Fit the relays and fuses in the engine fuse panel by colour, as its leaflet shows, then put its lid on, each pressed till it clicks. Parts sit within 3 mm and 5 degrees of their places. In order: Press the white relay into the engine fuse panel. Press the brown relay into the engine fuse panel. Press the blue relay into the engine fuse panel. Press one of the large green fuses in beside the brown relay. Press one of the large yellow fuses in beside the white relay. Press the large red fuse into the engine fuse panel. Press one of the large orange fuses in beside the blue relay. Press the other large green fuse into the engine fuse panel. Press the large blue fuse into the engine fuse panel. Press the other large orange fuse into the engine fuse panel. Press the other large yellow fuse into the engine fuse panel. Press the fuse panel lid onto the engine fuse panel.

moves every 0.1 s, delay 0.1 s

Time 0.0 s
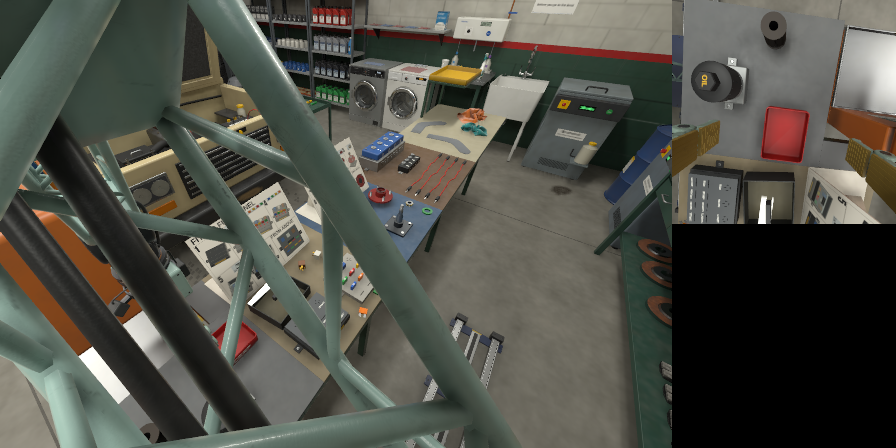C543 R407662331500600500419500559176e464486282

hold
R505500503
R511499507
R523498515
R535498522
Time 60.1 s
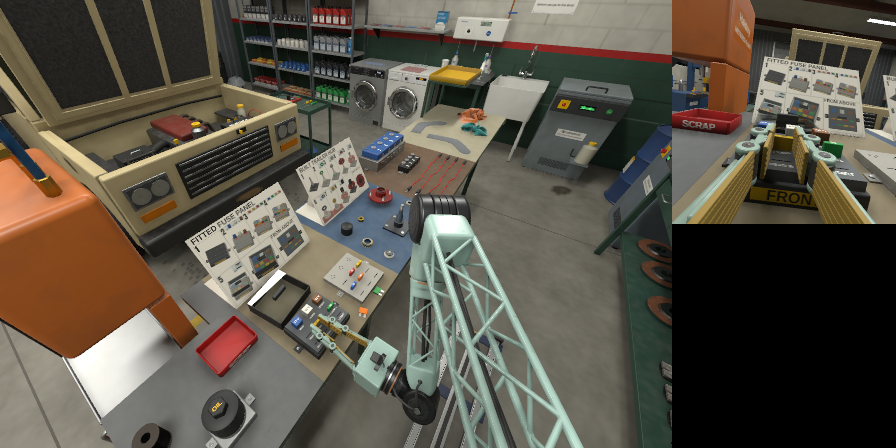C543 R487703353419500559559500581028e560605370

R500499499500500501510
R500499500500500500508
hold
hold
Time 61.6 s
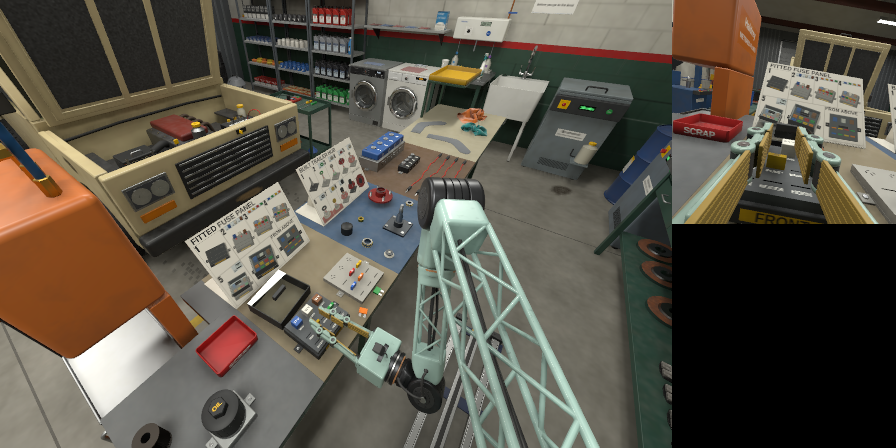C543 R488694356416502554554494584036e565590369

R512491525507478485500
R513491526506478483500
R513493527504478480500
R513494527501478478500
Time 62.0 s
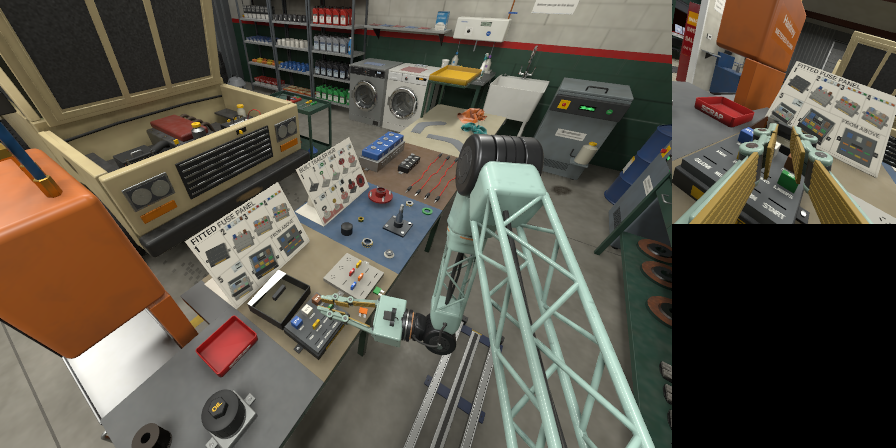C543 R493690366405513528524476594021e576563363

R513496528499478476500
R513498528498480474500
R511499527498482472500
R511501526499485472500
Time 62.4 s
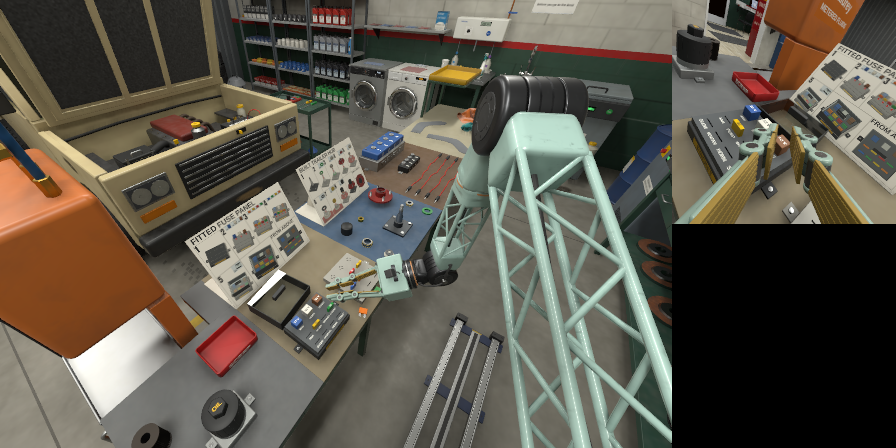C543 R498689377409542497485474595021e571538355

R510502525500487472500
R510503523501488472500
R510505523503489472500
R510507524506489472500
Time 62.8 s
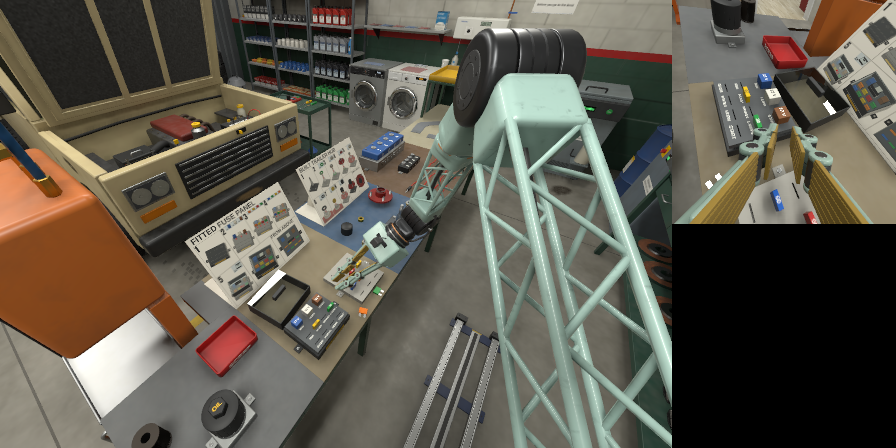C543 R504689388433572479457486589021e557525350

R510509525509488473500
R511510527511487474500
R512512528513486476500
R512514528515484478500
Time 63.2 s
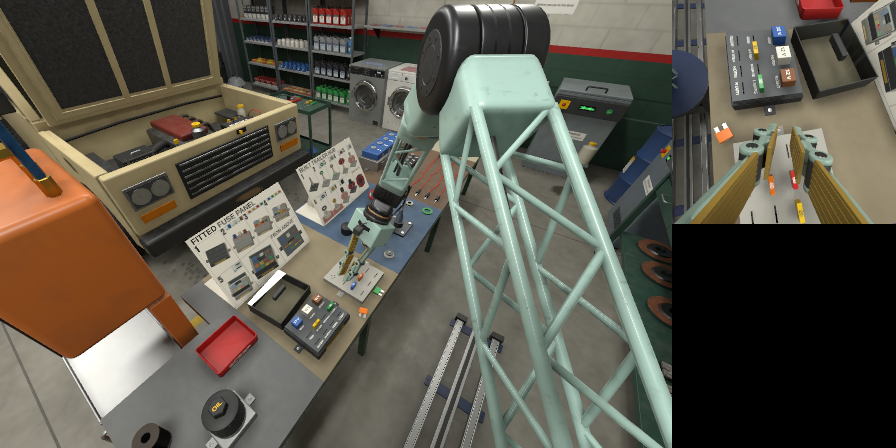C543 R509692400467592480439495579021e541519347

R510514524515485481500
R508512519513487485500
R505509513510490489500
R503507507507494492500
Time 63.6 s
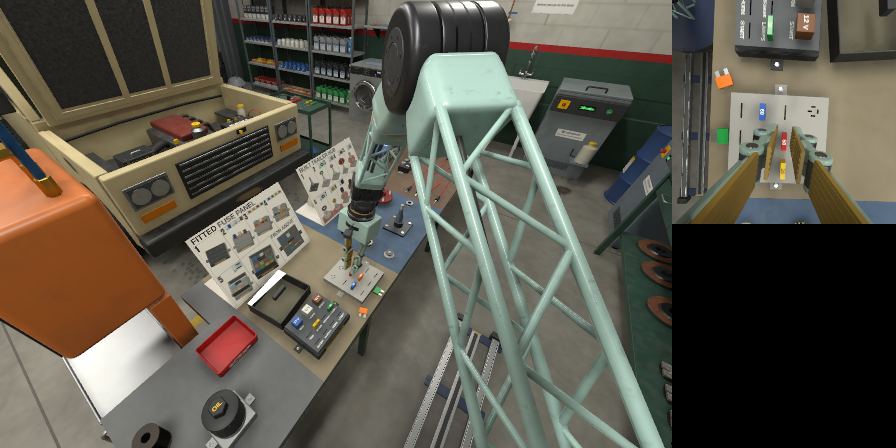C543 R514697411493600494423498564021e530519346

R501505502504497495500
hold
hold
hold
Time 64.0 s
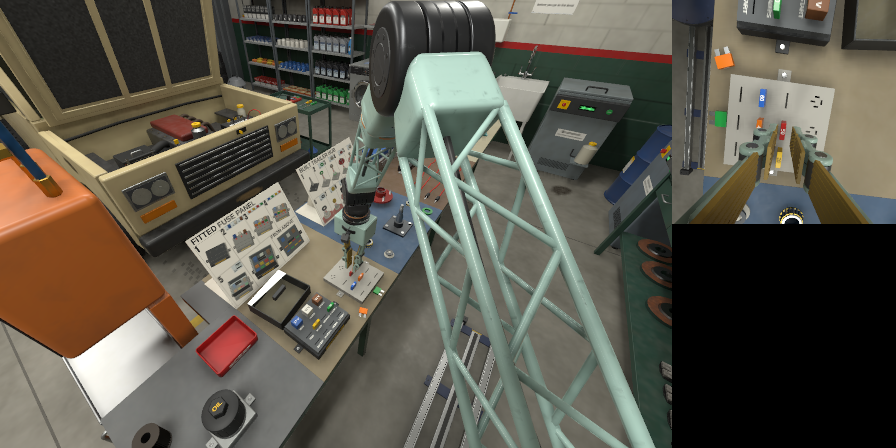C543 R515699414499600500419499559021e527519345

hold
hold
hold
R500501499
hold
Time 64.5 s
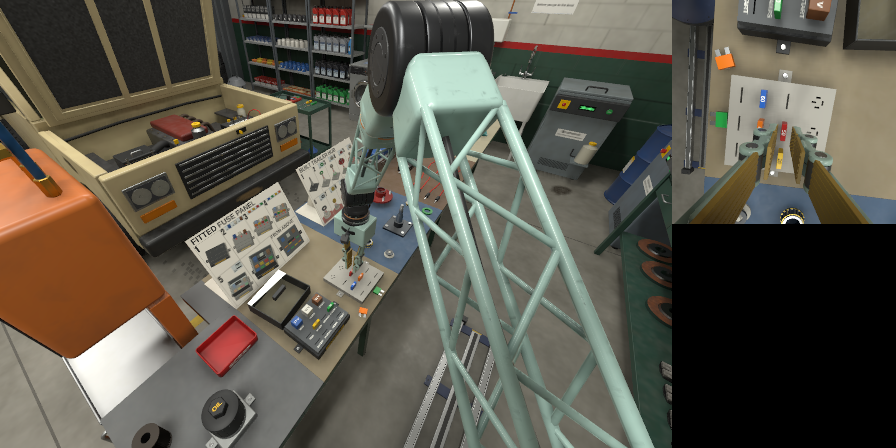C543 R515699413500600500419500559021e526519345

hold
hold
R500505500
R501510500
R501514501
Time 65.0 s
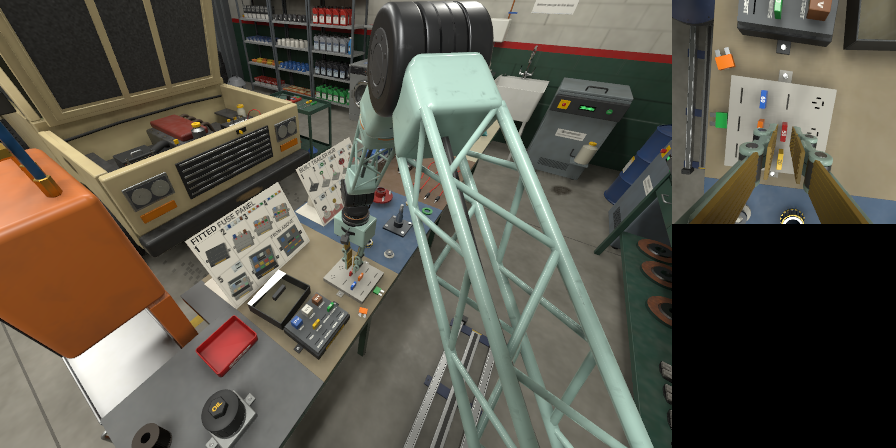C543 R515700413500600500419500559021e526519345

R500513501
R500510501
R500507500
hold
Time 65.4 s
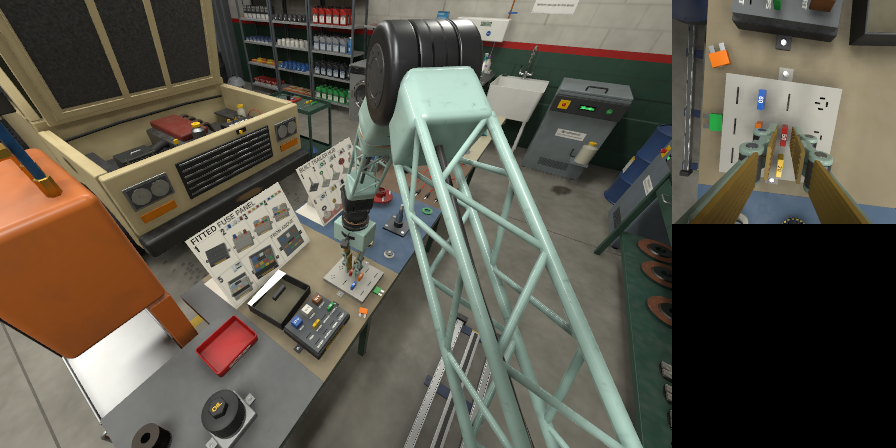C543 R515705413500600500419500559021e526523348

R500501499
hold
R500500500500500500479
hold
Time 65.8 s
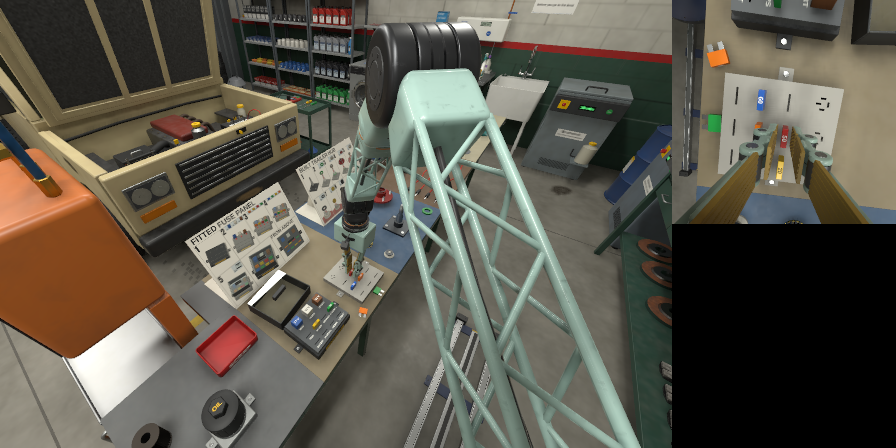C543 R515706413500600500419500559021e526524348

hold
hold
hold
hold
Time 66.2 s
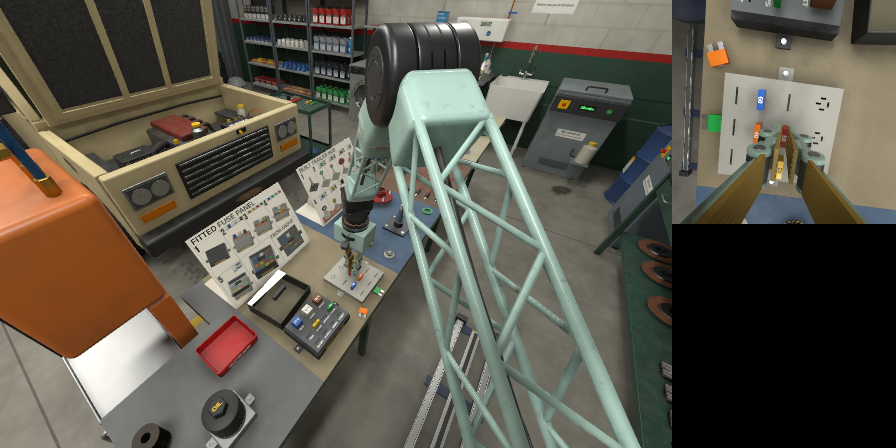C543 R515706413500600500419500559008e526524348

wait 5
R500499501
hold
R500500500
hold
R500499500
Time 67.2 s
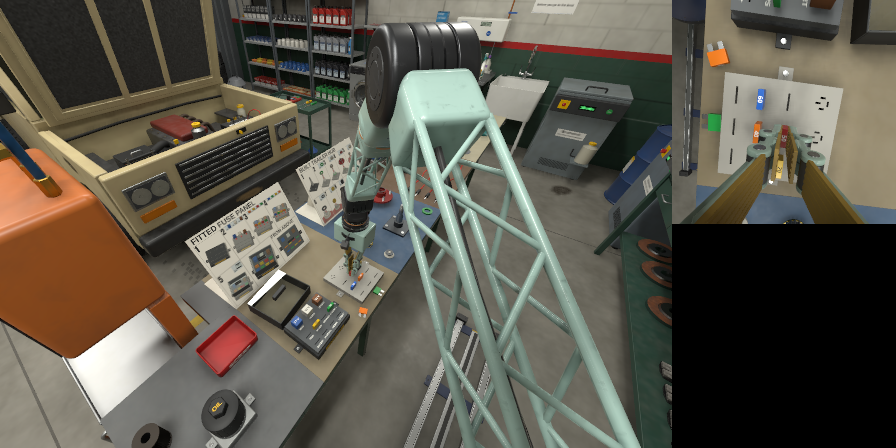C543 R515706413500600500419500559008e526524348

R500494500
R500488499
R498482497
R495478491
